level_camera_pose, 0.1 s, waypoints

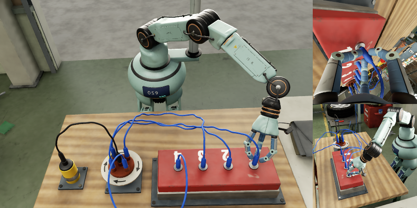R 294 817 555, -28 78 -56, -32 -63 -71, 19, tips 0 -15 144, 17 9 145, -17 8 145. Base. Camera 960, -5 69 72, 100 7 0
R574704389472578444468437429019t500500500i500500500m500500500 B500500500

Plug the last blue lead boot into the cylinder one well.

R573704389472578444468437429031t500492502i504503501m494504501
